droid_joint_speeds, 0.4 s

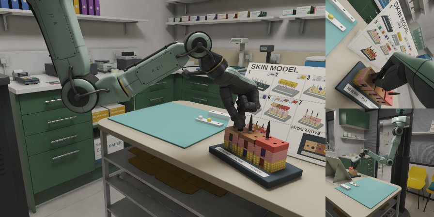R joints 46 6 113 1 -77 -32, 449 -389 116, -11 -34 -94, 93 -35 2, 0, tips 18 46 149, 23 60 150, 8 53 84, -13 49 75. Torso joints 746. Base. Camera -218 -681 347, 71 65 -27, 67 -74 1

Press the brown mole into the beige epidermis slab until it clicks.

[0.00, 0.02, 0.06, 0.00, -0.07, 0.00, 1.00, -0.001, -0.025, 0.003, -0.005, 0.025, 0.002, 0.000, 0.000, 0.006, 0.000, -0.001, 0.006, 0.000, 0.000, 0.000, 0.000]
